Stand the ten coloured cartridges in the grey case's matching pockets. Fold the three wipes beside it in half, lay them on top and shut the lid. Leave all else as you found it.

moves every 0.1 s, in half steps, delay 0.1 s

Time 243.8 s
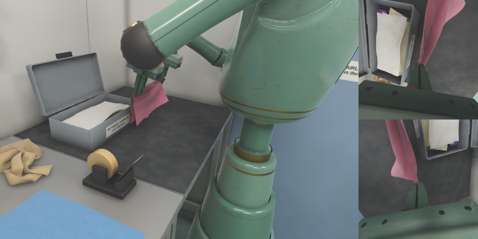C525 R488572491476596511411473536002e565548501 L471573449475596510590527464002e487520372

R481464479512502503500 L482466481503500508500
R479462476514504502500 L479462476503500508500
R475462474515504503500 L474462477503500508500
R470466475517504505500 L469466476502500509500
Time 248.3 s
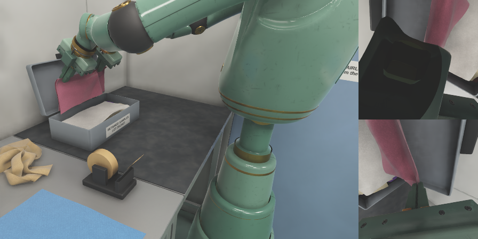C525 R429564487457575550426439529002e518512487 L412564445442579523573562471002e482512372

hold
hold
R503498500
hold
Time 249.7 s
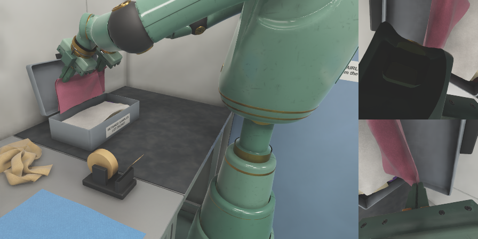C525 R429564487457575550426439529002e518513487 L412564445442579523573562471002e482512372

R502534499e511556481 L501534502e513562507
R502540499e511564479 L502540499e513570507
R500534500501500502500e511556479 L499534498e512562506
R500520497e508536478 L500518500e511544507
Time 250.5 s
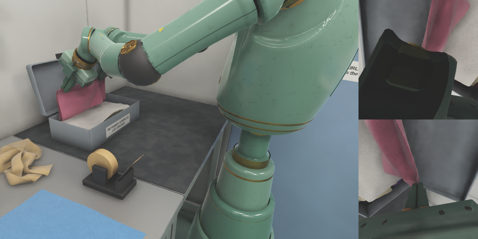C525 R429572487457575550427438529002e522527481 L412573445442579523573562471002e485529374

hold
hold
hold
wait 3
R502504499 L502502499
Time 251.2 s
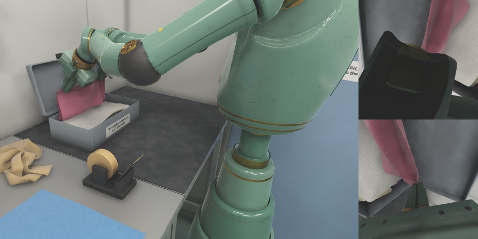C525 R429573487457575550427438529002e522527481 L412573445442579523573562471002e485529374

R502510499501500502500 L506506498501500502500
R505514496 L509510495
R509514495500500503500 L512510493501500502500
R517512492 L518510491
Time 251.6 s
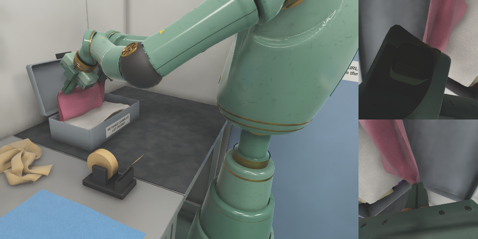C525 R429575486456574551427438529002e522528481 L413575444442578523573563471002e486530373

R523510490 L524508491
R527510489 L527510489
R525510490500500497500 L526510487499500498500
R525512490 L527512489499500496500
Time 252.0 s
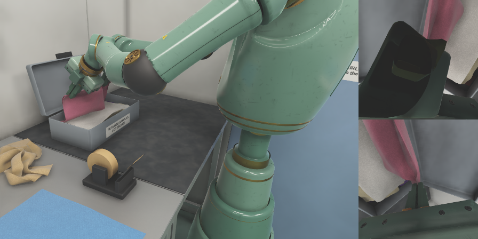C525 R434577484456574551428437529002e526533481 L418577442442578523572563472002e488532369

R525514490498500497500 L525512490
R525514490 L525514490498500497500
R525512490500500497500e512514508 L525514490498500497500
R525514490499500496500 L524514491499500496500
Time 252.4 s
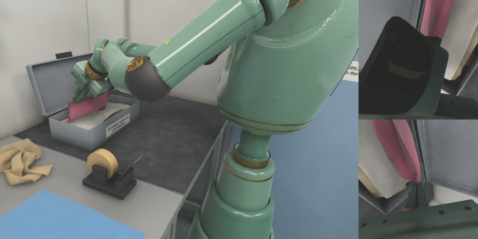C525 R439580482457576550426439529002e530538480 L422580440443579522574561471002e491535366

R524516491498500494500 L524516491499500496500
R524518491 L524518491499500496500
R524518491499500496500e511510504 L523518490496500495500
R522518493499500496500e507508512 L524518491496500495500
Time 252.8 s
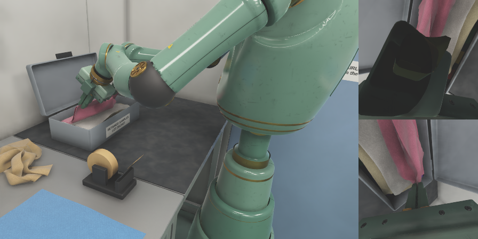C525 R445584480460577549424442530002e533541481 L428584438446581522576558470002e493536363

R522518493499500496500e508508507 L522518493499500496500
R522520493498500494500 L521520491499500496500
R519520492 L519520492499500496500
R517520492498500497500 L518520494498500497500
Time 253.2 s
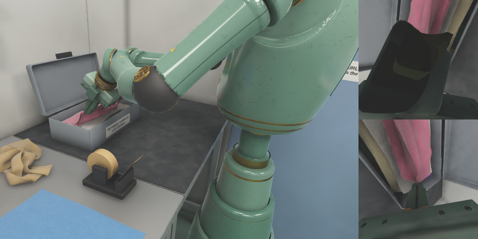C525 R449588478463579548422445530002e535543482 L433588436449584520578555470002e495538361

R513516494498500497500 L513516494498500497500
R510512497 L512512496
R509508498499500498500e499502506 L508508497
R506504498 L504504499
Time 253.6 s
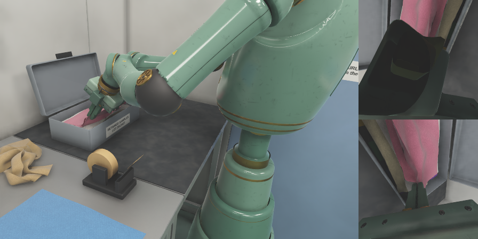C525 R452592477464581547421447531002e537544482 L436592435451585520579553469002e496539361

hold
hold
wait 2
R500498500500500500514 L500498500500500500514
hold
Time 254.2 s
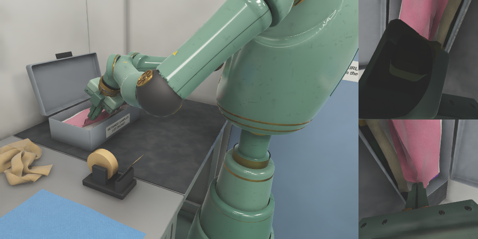C525 R452592477464581547421447531002e537544482 L436592435451585519579553469002e496539361

hold
hold
hold
hold
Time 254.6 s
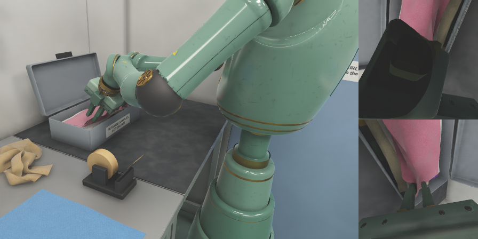C525 R452592477464581547421447531016e537544482 L436592435451585519579553469016e496539361

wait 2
R505490496 L506490498
R509478493 L512478496
R515468490e508506501 L517466492
R520460489e507506505 L518460494
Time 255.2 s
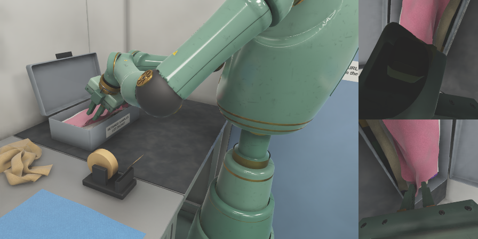C525 R453590476464581547421447531016e538545482 L437590434450585520579553469016e497539359

R523460494e514512504 L516456498
R531464501497500500506 L511452504501500502506
R538474513492498499500 L504456512502500506500
R543482522489494499506 L501462517503500508504
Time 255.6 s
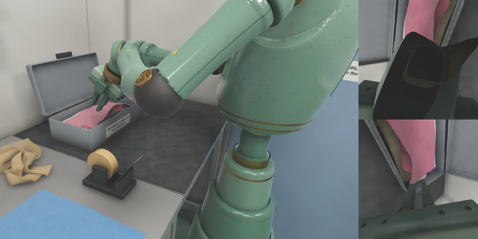C525 R458582475464581546421447531020e542548483 L440580434450584520578554469022e496538357

R545488528489494499500 L496466521503500508500
R544490529489496499504 L495468522503500508504
R544490529489496499500 L493466521503500510500
R545490528489494499504 L493466521503500510505
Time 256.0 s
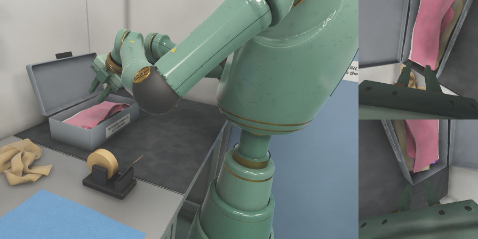C525 R468578480463585537419451532030e552554487 L439573438445581522575559471030e495537359

R547490527489494499500 L496466521503500508500
R545490528489496499505 L496466521503500508504
R545490528489496499500 L493466521503500508500
R544490526489494499503e541510523 L493466521502500509503
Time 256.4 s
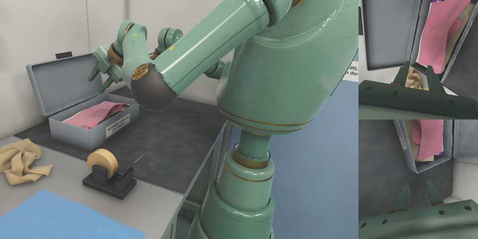C525 R477576485462588528418454533039e562557491 L438566442441577524572564472039e493537362

R541492526490494500500e537508521 L495470519502500509500
R536492523490496500500e533506512 L498474517503500508500
R526494517 L497478512504500505500
R520496512496498498500 L496484508502500503500
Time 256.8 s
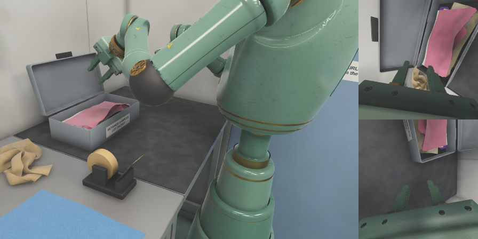C525 R486574491460590518416456533042e570559495 L437559447436572525567569473042e492536366

L498492504
R503498500
hold
hold
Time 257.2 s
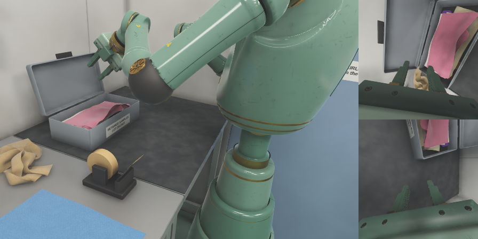C525 R489573493461591516416458533042e572560495 L436557448435571526566570474042e492536367

L492496506
L481492515
L473486524499500498500
L467482529
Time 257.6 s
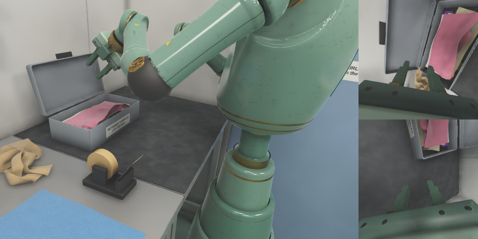C525 R489573493461591516416458533042e572560495 L434556450435571526566570474042e491535368

L462482533498500497500
L459480535
L459478535500502497500
L459478535499502496500
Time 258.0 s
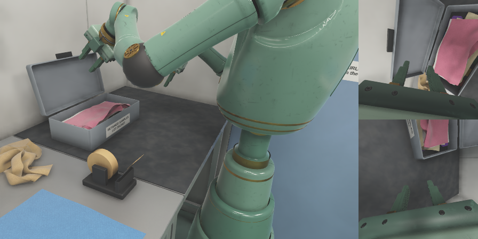C525 R489573493461591516416458533042e572560495 L426553457436573525568568473042e486530378

L458480534
L456480535499500498500
L456480535498500497500
L458484534
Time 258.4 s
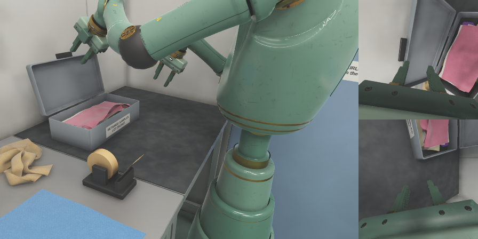C525 R489573493461591516416458533042e572560495 L418549463438575525569566472042e482522388

L461496528
L468510520500500500500
L477516513
L483516508
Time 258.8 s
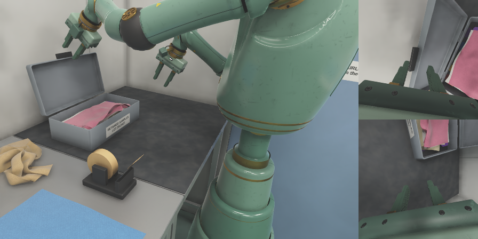C525 R489573493461591516416458533042e572560495 L408548470440576524571565471042e481515398

hold
L497502500
hold
hold
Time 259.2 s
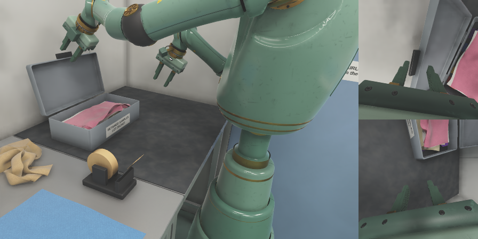C525 R489573493461591516416458533042e572560495 L405550472440576524571565471042e482513401

L498502501
L494508502
L489510506
L486512508502498499500
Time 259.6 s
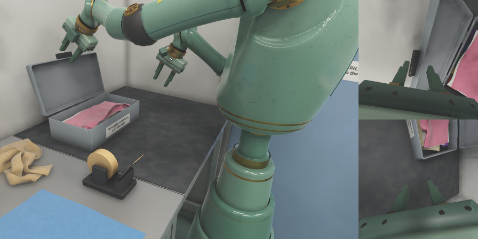C525 R489573493461591516416458533042e572560495 L405551472440576524571565471042e482513401

L485514507
L487516506
L488510504
L492504503
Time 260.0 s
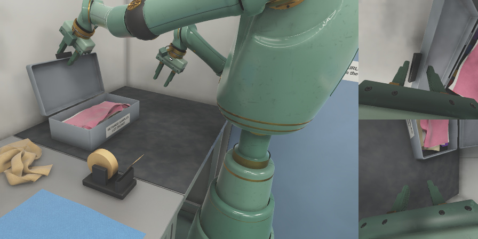C525 R489573493461591516416458533042e572560495 L401554473440577524571564472042e483510407

hold
hold
L502500499
hold
hold
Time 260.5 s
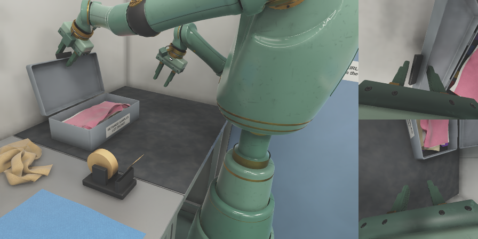C525 R489573493461591516416458533042e572560495 L400555474440576524571565472042e483509408

L506498498
L513496494499500498500
L519496492
L523494490
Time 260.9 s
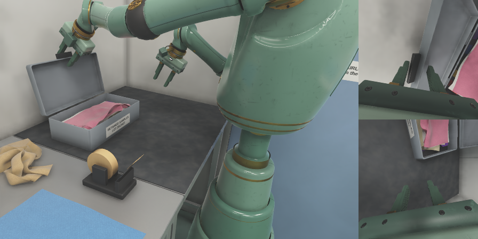C525 R489573493461591516416458533042e572560495 L402555473440577524572564472042e483510407

L527494489
L528494488
L528496488
L528498488
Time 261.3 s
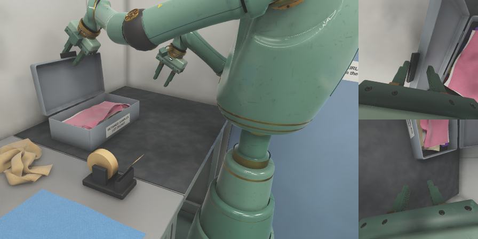C525 R489573493461591516416458533042e572560495 L408553471440577524571564472042e482516400

L530500489
L528500488e500514474
L530502489
L528502488
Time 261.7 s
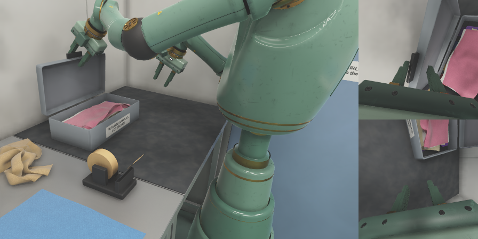C525 R489573493461591516416458533042e572560495 L414553468440577524571564472042e483520394

L530504489
L528504488
L530506489
L527508489
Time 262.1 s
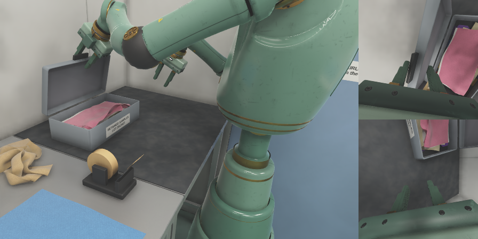C525 R489573493461591516416458533042e572560495 L420554466440577524571564472042e484524389

L527510489
L527510489
L527512489
L525512490
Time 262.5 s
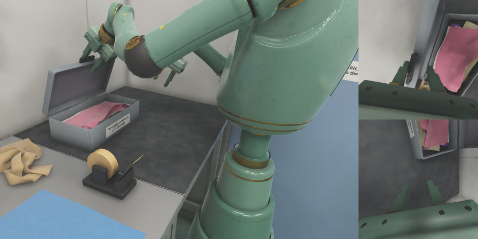C525 R489573493461591516416458533042e572560495 L426556463440577524571564472042e486528386

L525514490
L525516490
L525518490
L524518491
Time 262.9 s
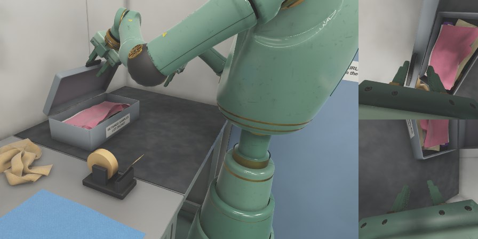C525 R489573493461591516416458533042e572560495 L432559461440577523571564472042e488532382

L522520493
L521518491
L521520491
L521520491
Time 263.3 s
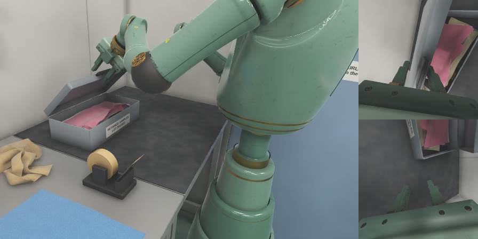C525 R489573493461591516416458533042e572560495 L437564459440577524572564472042e491535379

L519522492
L518522494
L516522495
L513520494
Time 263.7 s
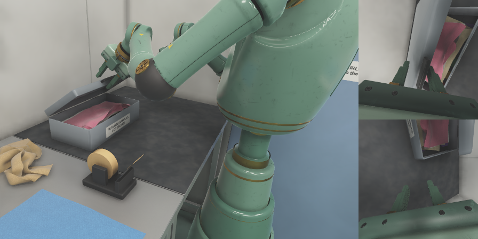C525 R489573493461591516416458533042e572560495 L441568458440577523572564472042e493538377

L511514494
L508510497
L504506499
hold
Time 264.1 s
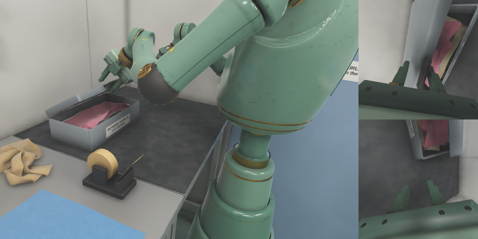C525 R489573493461591516416458533042e572560495 L443572457440577523572564472042e495539375

hold
hold
L503502500
L506506498
L508510497
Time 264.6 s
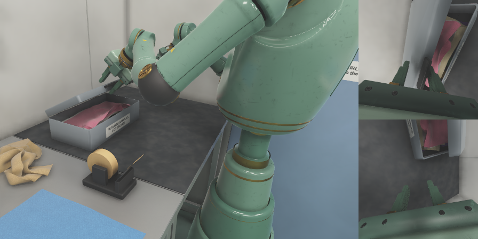C525 R489573493461591516416458533042e572560495 L443572457440577523572564472042e495540375

L508512497500502500500
L510514497
L512516496
L511516494
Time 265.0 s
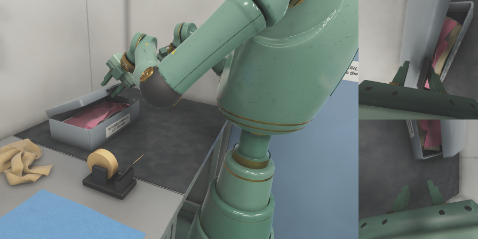C525 R489573493461591516416458533042e572560495 L445575456441577524571564471042e496541374

L511514494
L512516496
L512516496
L512516496
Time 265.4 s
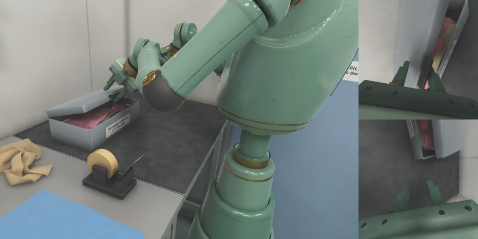C525 R489573493461591516416458533042e572560495 L447578455441577524571564471042e498542373

L511516494
L509516495
L510516497
L510516497
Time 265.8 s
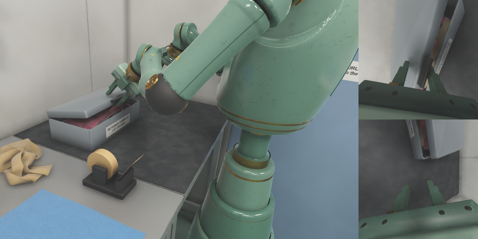C525 R489573493461591516416458533042e572560495 L449583454441577524571564471042e499543371

L509518495
L508518497
L506518498
L504516499
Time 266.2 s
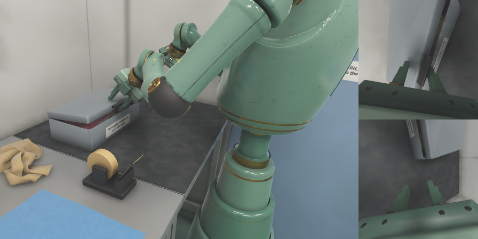C525 R489573493461591516416458533042e572560495 L451587453441577524571564471042e501545370

L503514500
L503510500
L502508499
hold
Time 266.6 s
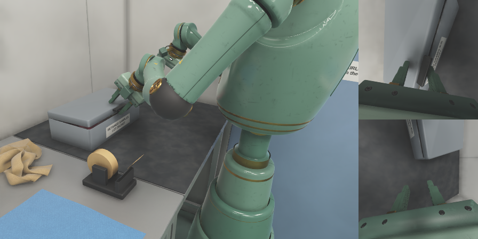C525 R489573493461591516416458533042e572560495 L452590453441577524571564471042e502545370

hold
hold
L500500500
L500502500e494496499
L500502500
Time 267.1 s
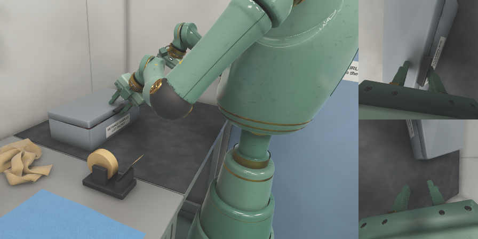C525 R489573493461591516416458533042e572560495 L452590453441577524571564471042e502545370

L500504500
L502504499
L502504499
L502504499
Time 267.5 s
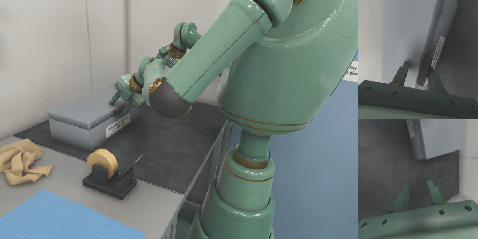C525 R489573493461591516416458533042e572560495 L452591453441577524571564471042e501545370

L500504500
L500504500
L500506500
L502508499500500500500
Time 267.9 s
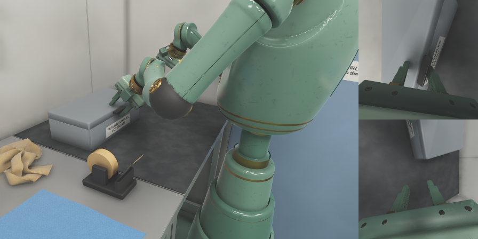C525 R489573493461591516416458533042e572560495 L452592453440577524571564471042e502545370

L502510499
L502512499
hold
L503514500
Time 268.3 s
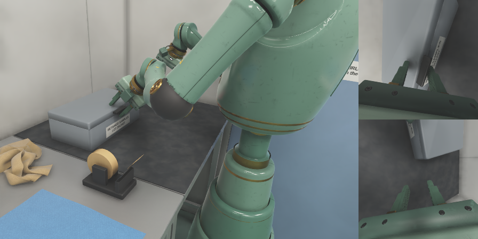C525 R489573493461591516416458533042e572560495 L452592453439576525570566472043e502545370

L500500500500500500500
L500500500499500498500
hold
hold
